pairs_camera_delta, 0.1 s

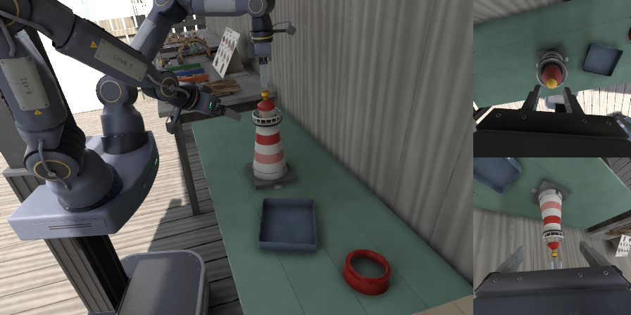R -43 -128 847, 59 17 79, -74 -28 61, 110. L 89 -248 952, 9 85 52, -4 53 -85, 45. Base. Camera 661, -10 -85 -52

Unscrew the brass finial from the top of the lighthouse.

R: position x=+0 y=+0 z=+0 | L: position x=+0 y=+0 z=+1 rotation rx=-0.2 ry=+0.8 rz=-0.3 grip=-3 | base forward=+0 left=+0 turn_left=+0.0
